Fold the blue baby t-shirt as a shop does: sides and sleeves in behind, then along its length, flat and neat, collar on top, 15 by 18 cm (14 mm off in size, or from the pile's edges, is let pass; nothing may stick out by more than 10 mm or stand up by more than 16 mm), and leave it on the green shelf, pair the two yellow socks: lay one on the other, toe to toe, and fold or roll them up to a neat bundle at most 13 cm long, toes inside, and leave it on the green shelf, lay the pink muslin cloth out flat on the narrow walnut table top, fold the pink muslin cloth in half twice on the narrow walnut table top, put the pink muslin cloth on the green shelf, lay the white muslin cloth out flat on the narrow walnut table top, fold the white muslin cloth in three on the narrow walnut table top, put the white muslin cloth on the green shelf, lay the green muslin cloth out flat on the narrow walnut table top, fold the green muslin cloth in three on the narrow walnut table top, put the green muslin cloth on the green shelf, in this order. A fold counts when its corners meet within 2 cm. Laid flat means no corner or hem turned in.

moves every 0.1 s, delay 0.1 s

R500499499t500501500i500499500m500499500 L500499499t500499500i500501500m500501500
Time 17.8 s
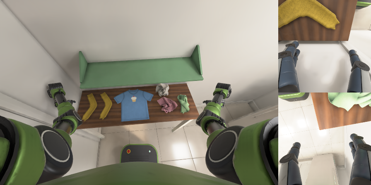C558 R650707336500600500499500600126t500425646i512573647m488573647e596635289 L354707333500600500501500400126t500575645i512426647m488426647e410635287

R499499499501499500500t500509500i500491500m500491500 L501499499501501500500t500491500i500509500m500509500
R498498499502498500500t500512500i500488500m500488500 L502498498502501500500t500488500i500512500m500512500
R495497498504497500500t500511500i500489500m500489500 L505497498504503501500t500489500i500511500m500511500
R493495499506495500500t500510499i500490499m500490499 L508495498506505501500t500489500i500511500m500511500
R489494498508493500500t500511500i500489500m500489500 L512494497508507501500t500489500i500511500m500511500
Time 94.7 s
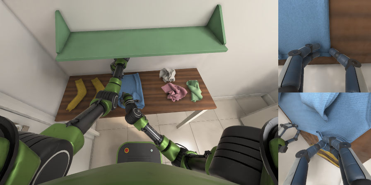C558 R467669344457573554496558418000t500494646i512503647m488503648e555656245 L453678402500600502400500504023t500521645i512481646m488481646e455625316

L503502499t500495500i500503501m500504501
L504502499
L505502499t500495500i500504500m500505500
L505502499t500495500i500504500m500505500
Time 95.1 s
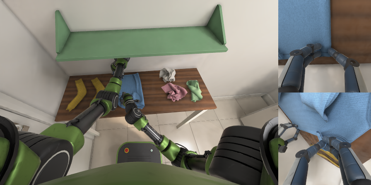C558 R467669344457573554496558418000t500494646i512503647m488503648e555656245 L454678402500600502400500504015t500516645i512485646m488485646e456625316

L505502499t500495500i500504501m500505500
L505502499t500495500i500503501m500504500
L504502498t500495500i500503501m500504501
L503502498t500495500i500503501m500504501
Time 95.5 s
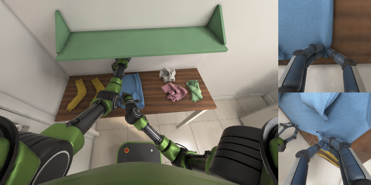C558 R467669344457573554496558418000t500494646i512503647m488503648e555656245 L456678402500600502400500504003t500511646i512491646m488491646e457624316

Lt500495500i500503501m500504501
Lt500494500i500503501m500504501
Lt500493499i500504500m500505500
Lt500498499i500505500m500506500
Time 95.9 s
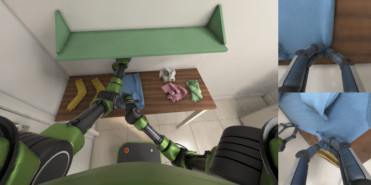C558 R467669344457573554496558418000t500494646i512503647m488503648e555656245 L456678402500600502400499504000t500509647i512493647m488494648e457624316

Li500506499m500502499
Lt500491496i500505498m500506497
Lt500481491i500510495m500511494
Lt500473486i500516492m500517491
Lt500472484i500518490m500518490
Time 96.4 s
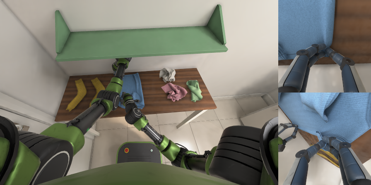C558 R467669344457573554496558418000t500494646i512503647m488503648e555656245 L456678402500600502400499504000t500509647i512494646m488496647e457624316

Lt500473485i500517491
R501499499 L500502499
R502499500
R504498500 L501500499500500499500
R507497500 L501498499501500499500
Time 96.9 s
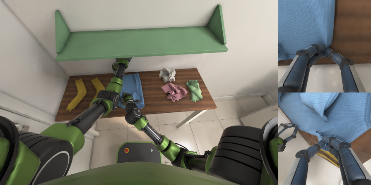C558 R470669343457573554496558418000t500494646i512503647m488503648e558656244 L458678401500600502400499504000t500508646i512494646m488497646e459624315

R510495500 L501496499
R513494501 L501493499502499499500
R515492501 L502491499502499498500
R517492501 L502490499502499498500
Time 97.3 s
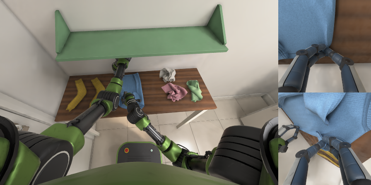C559 R474667343457573553496558418000t500494646i512503647m488503648e559656242 L459676401501600504400501503000t500507646i512494646m488497646e459625314

R516492501 L502490499
R515494501 L502491499501499499500
R511494501 L502493499501499499500
R508496501 L502494499
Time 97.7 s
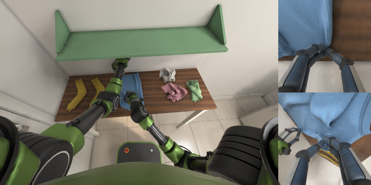C558 R478665343457573553496558418000t500494646i512503647m488503648e561656240 L459674401502600505400502502000t500507646i512494646m488497646e459625313

R506497500 L501496499501500499500
hold
hold
hold
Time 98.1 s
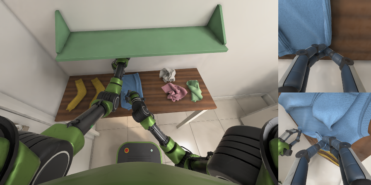C558 R480665344457573553496558418000t500494646i512503647m488503648e562656239 L459673401503600506400503502000t500507646i512494646m488497646e459626313

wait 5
R501500500
R502499500500500499500 L501499499
R505499500 L502498499501499499500
R508498500 L503498499
R511498500500501499500 L504498499501499498500
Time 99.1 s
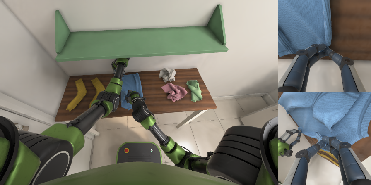C558 R481665344458573553496558418000t500494646i512503647m488503648e562655239 L460673401504600506400504501000t500507646i512494646m488497646e459626313

R514497500 L505498500502499497500
R516497501500501498500 L506498500502499497500
R517497501499500498500 L506498500502498497500
R517498501499500498500 L507499500502498496500
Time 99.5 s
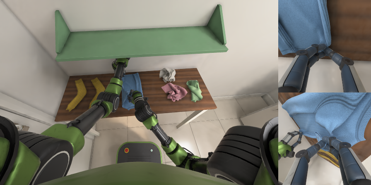C558 R486664344459574553497557418000t500494646i512503647m488503648e563655237 L462672401507599508400507500000t500507646i512494646m488497646e459626313

R518499501498500498500 L507499500502498496500
R517501502498500498500 L507500500502498496500
R517503502496500498500 L507500500503498496500
R516507502496500498500 L507502499503498496500
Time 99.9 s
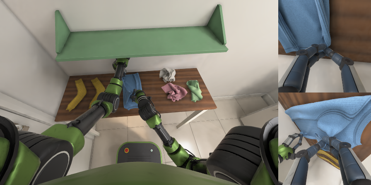C558 R491664345461576551498555417000t500494646i512503647m488503648e563655236 L464672402511599510401511498000t500507646i512494646m488497646e459627312

R515509502495500498500 L507503499503499497500
R514511502496500498500 L506503499503499497500
R512511501496500498500 L506504499502499497500
R510511501497500498500 L505503499502499497500
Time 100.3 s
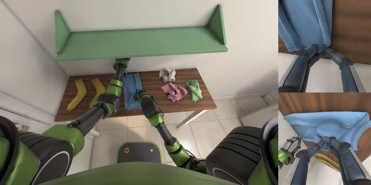C558 R496668346462580547499551414000t500494646i512503647m488503648e563655235 L466674402514598514401515497000t500507646i512494646m488497646e459628311

R508510501497500498500 L504503499
R506508501 L503502499
R505505500 L502501500501499499500
R502503500499500499500
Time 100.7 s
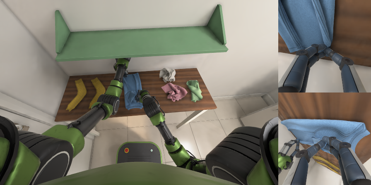C558 R498671346463581545500549413000t500493646i512503647m488503648e563655234 L467675402516598515401516497000t500507646i512494646m488497646e459629310

R501501499
hold
hold
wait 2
R500500499t500522487i500484491m500481490 L502499499t500477486i500516492m500516492
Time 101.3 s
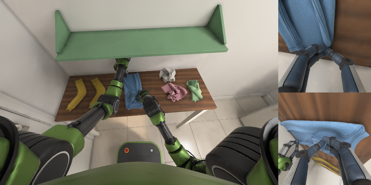C558 R498671346464582545500548412000t500493646i512503647m488503648e562655235 L467675402516598515401517496000t500507646i512494646m488497646e459629310

R500501499499499500500t500510493i500496495m500493494 L503499499500500499500t500489493i500505496m500504496
R500501498t500492498i500511499m500511499 L504499499t500507498i500491500m500489500
R500501498t500485500i500515500m500513500 L505498499500500498500t500514499i500484500m500484500
R500501498499500500500t500481501i500520501m500520500 L505498499t500518500i500482501m500480501
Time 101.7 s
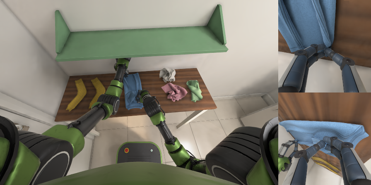C558 R498672346464582544501547412010t500485644i512512646m488512647e562655235 L469675402517597515402518496012t500515644i512485646m488487646e459628310

R500501498498500500500m500515500 L505498499501500498500t500514501i500488501m500486501
R500501498t500494501i500508501m500508500 L505498499t500506501i500495501m500493501
R500501498t500499500i500502500 L505498500
R500501499499500500500t500501500 L505498500500501499500
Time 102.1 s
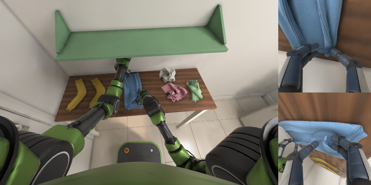C558 R498672346464583542501546411031t500475645i512523647m488523647e562655235 L470674402519597516402519496031t500524645i512477647m488477647e459629310

R500500499 L505498500500501499500m500501500
R500499499499500499500 L507499499501500498500
R500498499 L509499499
R500497499498500498500 L512500499501500498500
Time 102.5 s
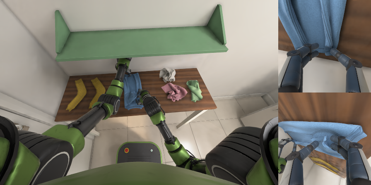C558 R498672346464584541501545411030t500476645i512523646m488523647e562655235 L472674402520597516402521497030t500524646i512477647m488477647e460628310

R501496499498500498500 L513499499501500498500
R502495499497500497500 L514499499502500498500
R502494500497500497500 L514499499503500498500
R503494500497500496500 L511499499503501497500
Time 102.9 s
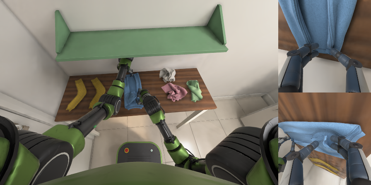C558 R499671346467586539503542409030t500476645i512523646m488523647e561655237 L477674402522596518403523497030t500524646i512477647m488477647e461629310

R503493499497500496500 L507499498503501497500
R505493499497500496500 L503498497504502498500
R506492498496500496500 L501496496504503499500
R508492498495500495500 L500494494505504500500
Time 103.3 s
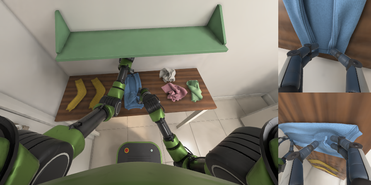C558 R501669346471589535504538408030t500476645i512523646m488523647e559656239 L478673402525594522403525500030t500524646i512477647m488477647e461631307

R509491497495500495500 L500492493505505500500
R511491496495500495500 L499490491506505500500
R513491495495500495500 L498488489506505499500
R513490495496501495500 L498487488505504499500
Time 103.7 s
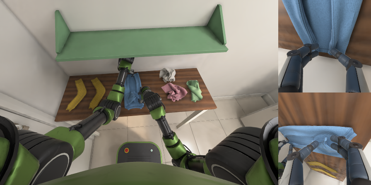C558 R504667345475592531506534406030t500476645i512523646m488523647e558656242 L478671400526593525403525507030t500524646i512477647m488477647e460635303

R513490496496501495500 L498487488505504499500
R512492496497500496500 L498489490504503500500
R511493497497500497500 L498490491503503500500
R508495497498500498500 L498492493502502500500
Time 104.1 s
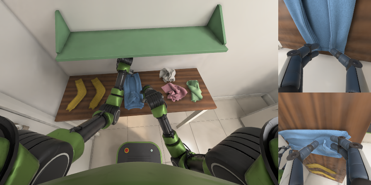C558 R508664344479594528507530405030t500476645i512523646m488523647e557656243 L478667397528592529404525511030t500524646i512477647m488477647e459638299

R506496498498500498500 L499494495
L499496497501501500500
hold
hold
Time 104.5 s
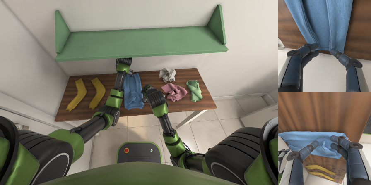C558 R510663343481595526508528404030t500476645i512523646m488523647e556656244 L477666396528591530404525513030t500524646i512477647m488477647e459639298

R500499499
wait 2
R500499501 L499499499501501500500
R500499504 L498499498501502501500
R500499508 L495498498501505502500
R500499512499500500500 L493498498501507503500
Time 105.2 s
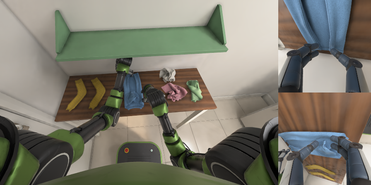C558 R510663344481595526508528404030t500476645i512523646m488523647e556656245 L477666396528591530404525514030t500524646i512477647m488477647e459639297

R499500517 L491498498502510504500
R499500522498501500500 L490499498503513505500
R498500527 L488498498504515506500
R498499530498501500500 L487498498504517507500
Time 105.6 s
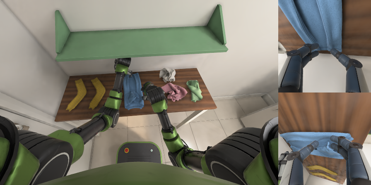C558 R509663350481595525507526404030t500476645i512523646m488523647e553656251 L474666395527592528405520526030t500524646i512477647m488477647e457641295

R498499531 L487498498504518507500
R498499532498500500500 L488499498504519508500
R497500532 L490498499504519508500
R497500532498500500500 L491499499504519508500
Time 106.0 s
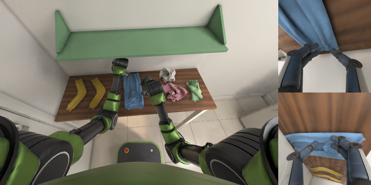C558 R509663360481596522507524403030t500476645i512523646m488523647e549654261 L470665395525593527411511545030t500524646i512477647m488477647e455643292

R497500532 L492499499504518507500
R496500532498501500500 L494499499504518507500
R496500531 L496499499504519507500
R496500531498501500500 L498499499504519507500
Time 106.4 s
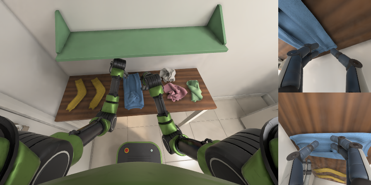C558 R508664370481596520507522403030t500476645i512523646m488523647e546652271 L468665395523594526422502562030t500524646i512477647m488477647e454644290

R495501531497501500500 L499500500502519507500
R494501531497501499500 L500500501501519506500
R492502531497501499500 L500500503500520506500
R491503531497501499500 L500501504499520506500
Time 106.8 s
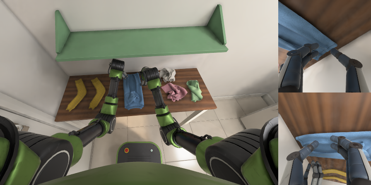C558 R506664380482597517506518402030t500476645i512523646m488523647e543648280 L468665395521595523437495577030t500524646i512477647m488477647e453645289

R490504531496501500500 L501502505499520506500
R489504531496501500500 L501503506499520506500
R488505530496502500500 L502503507499520506500
R487505530497502499500 L502504508499519505500
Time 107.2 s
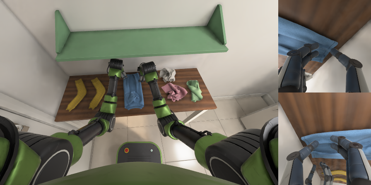C559 R502666392482598512504513401030t500476645i512523646m488523647e540643290 L468667397519597516458493591030t500524646i512477647m488477647e453643291

R487505528497501499500 L503504508499518505500
R487505526497501499500 L503503508500517504500
R489504522 L503503506500515504500
R491503517498501500500 L503502506500512503500
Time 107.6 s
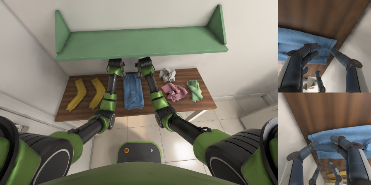C559 R499668399484598509503510401030t500476645i512523646m488523647e536636299 L469668399517598512475492596030t500524646i512477647m488477647e452642294

R493502512 L503501504500509503500
R495502508 L502501503500506502500
R497501505
hold
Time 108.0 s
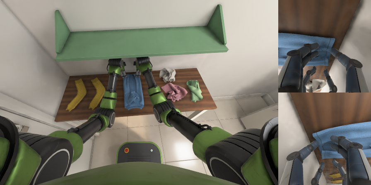C559 R496669404484598507503508400030t500476645i512523646m488523647e535633302 L469669401515598510485492599030t500524646i512477647m488477647e453641296

hold
hold
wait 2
R501500500499500499500t500498500i500502500m500502500 L500500500499500501500t500501500i500499500m500498500
R500500501 L501501501
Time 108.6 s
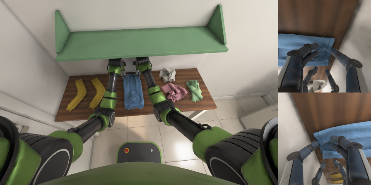C559 R496669404484598507503508400031t500475645i512523646m488523647e535633303 L469669401515598510486492599031t500524646i512477647m488477647e453641296

R500502502498500498500 L501502503498501502500
R500504503497499497500 L501504504496501502500t500501500
R500506504496499496500 L501505505495501503500
R499508505495499495500 L501508506494501504500
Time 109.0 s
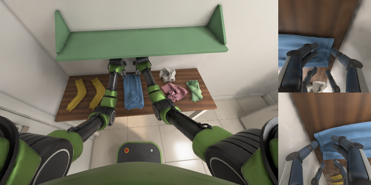C559 R496671406487599504504504400033t500474645i512525646m488525647e534631305 L469671403512599506487496599033t500525646i512476647m488476647e453639299

R499510504495499495500 L501510504495502504500
R500512502496499495500 L501511503495501504500
R500512500497499497500 L500512500
R500512500498499498500 L500512500498500502500
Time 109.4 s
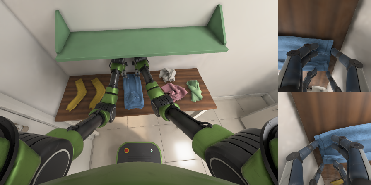C559 R496674406492600500505500400032t500475645i512525646m488525647e532627308 L469674404509600501488500599033t500526646i512476647m488476647e454636302

R500511500 L500511500
R500509500499500499500 L501510500499500501500
R500507500 L501507499
R500505500 L501505499
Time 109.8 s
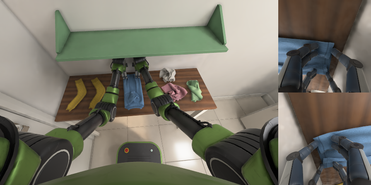C558 R496677406493600499505499400032t500475645i512524646m488525647e532627309 L469677404507600499488501599033t500526646i512476647m488476647e455636302

R500503500 Li500499500
Rt500498501 L500503500
Li500498500
Ri500500501
hold
